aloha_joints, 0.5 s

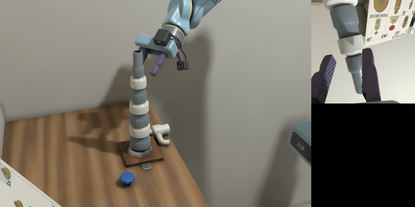R joints 51 30 27 105 50 54 -130, 598 -143 240, 63 57 -53, -65 76 3, 38. Torso joints 462. Base. Camera 825 607 625, -25 -81 -52, -95 30 0
[0.889, 0.531, 0.473, 1.832, 0.880, 0.937, -2.277, 0.53, 0.462, 0.000, 0.000, 0.000]

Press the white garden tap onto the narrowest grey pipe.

[0.749, 0.487, 0.279, 1.933, 0.787, 0.741, -1.911, 0.53, 0.462, 0.000, 0.000, 0.000]
